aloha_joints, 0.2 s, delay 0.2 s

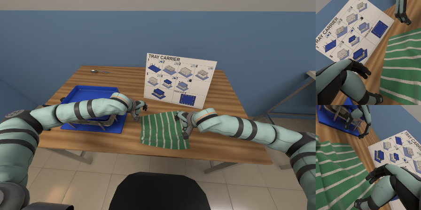R joints 51 51 -59 130 59 -89 82, 409 -87 93, 0 -1 -100, 88 48 0, 50, tips 12 8 104, 18 70 105, 3 71 105. L joints 56 57 -61 121 61 -77 76, 465 124 93, 0 0 -100, -91 42 0, 50, tips 13 -8 104, 18 -70 105, 3 -70 106. Torso joints 242. Base. Head 4 44. Camera 140 6 581, 62 5 -78, 7 -100 -1
[0.974, 0.992, -1.057, 2.112, 1.066, -1.341, 1.323, 0.62, 0.013, -0.008, 0.104, 0.018, -0.070, 0.105, 0.003, -0.070, 0.106, 0.894, 0.888, -1.029, 2.268, 1.037, -1.558, 1.433, 0.62, 0.012, 0.008, 0.104, 0.018, 0.070, 0.105, 0.003, 0.071, 0.105, 0.242, 0.000, 0.000, 0.000, 0.070, 0.769]

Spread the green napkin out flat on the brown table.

[0.995, 0.998, -1.082, 2.014, 1.162, -1.103, 0.904, 0.62, 0.013, -0.008, 0.105, 0.018, -0.071, 0.105, 0.003, -0.071, 0.106, 0.921, 0.822, -1.090, 2.240, 1.045, -1.402, 1.147, 0.62, 0.012, 0.008, 0.104, 0.018, 0.070, 0.105, 0.003, 0.071, 0.105, 0.242, 0.000, 0.000, 0.000, 0.068, 0.769]
